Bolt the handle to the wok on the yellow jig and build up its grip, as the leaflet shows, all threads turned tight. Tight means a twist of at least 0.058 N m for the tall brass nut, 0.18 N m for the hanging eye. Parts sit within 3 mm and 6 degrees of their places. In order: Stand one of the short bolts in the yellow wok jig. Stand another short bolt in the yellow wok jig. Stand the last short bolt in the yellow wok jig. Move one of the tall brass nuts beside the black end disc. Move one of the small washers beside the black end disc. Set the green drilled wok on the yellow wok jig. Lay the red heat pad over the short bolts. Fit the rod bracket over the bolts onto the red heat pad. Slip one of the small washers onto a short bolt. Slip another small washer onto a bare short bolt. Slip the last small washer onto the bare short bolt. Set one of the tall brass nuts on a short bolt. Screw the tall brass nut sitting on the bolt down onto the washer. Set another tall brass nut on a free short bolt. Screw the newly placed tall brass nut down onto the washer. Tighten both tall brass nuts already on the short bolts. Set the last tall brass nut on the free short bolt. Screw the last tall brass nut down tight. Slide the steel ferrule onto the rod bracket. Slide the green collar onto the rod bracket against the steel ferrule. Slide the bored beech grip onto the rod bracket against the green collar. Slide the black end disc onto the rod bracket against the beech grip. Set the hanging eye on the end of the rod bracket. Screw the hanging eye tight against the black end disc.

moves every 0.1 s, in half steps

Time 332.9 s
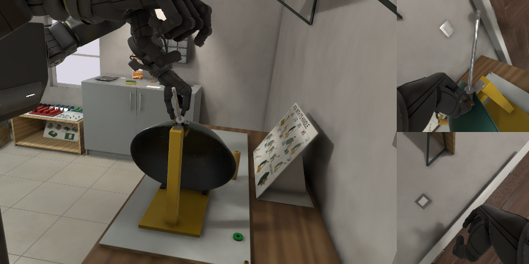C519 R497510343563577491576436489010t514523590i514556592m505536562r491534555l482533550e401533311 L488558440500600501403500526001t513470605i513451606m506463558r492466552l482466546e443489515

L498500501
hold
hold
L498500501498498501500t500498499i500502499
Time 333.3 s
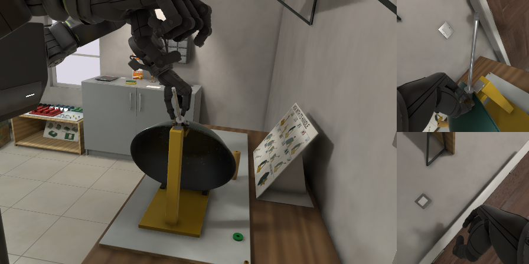C519 R497510343563577491576436489010t514523590i514556592m505536562r491534555l482533550e401533311 L488558440501600500404500528001t513470605i513451606m506463558r492466552l482466546e443489516

Lt499500500i500501500
L498498501500496500500t500501500i500499500
L498498501500488500500t500502500i500498500
L497498502500456500500t500502500i499497500
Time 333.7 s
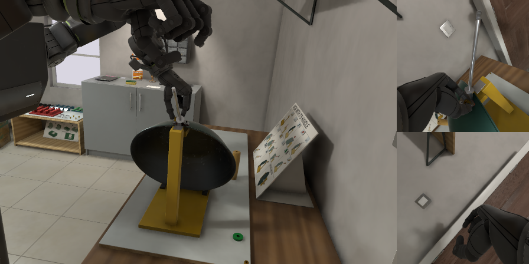C519 R497510343563577491576436489010t514523590i514556592m505536562r491534555l482533550e401533311 L488558440500600500403500524003t513472605i513450605m506463558r492466552l482466546e443489515

L497498502500420500500i500498500
L497498502500396500500m500500501r500500501l500500501e518466404
L497498499502384499500m500500502r500500502l500501502e504444372
L497498499502382499500r500501502e486430353
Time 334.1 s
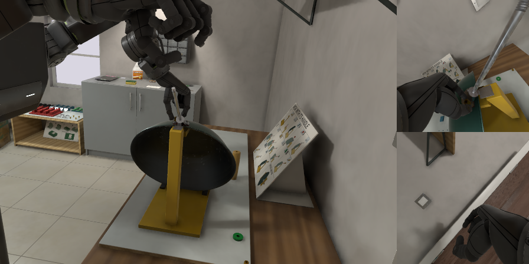C519 R497510343563577491576436489010t514523590i514556592m505536562r491534555l482533550e401533311 L488558440499600499403499475005t513473605i513448606m506463559r492466552l482466547e446484502

L498496501502386499500m500500502r500501502l501501502e486448363
L497494502502418499500r500500502l501500502
L497496502m499500502
Lr500500501
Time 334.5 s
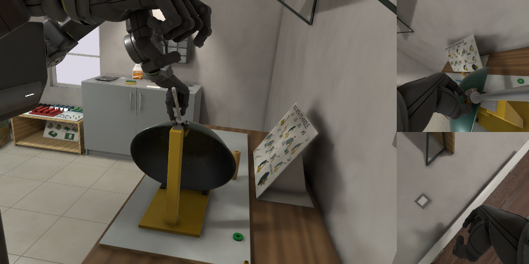C519 R497510342563577491576436488010t514523590i514556592m505536562r491534555l482533550e401533311 L488558440500600500429500429005t513473605i513448606m505463561r492466555l482467549e444477485

L499500506500496500500l500500501
hold
hold
Lt500494500i500506500
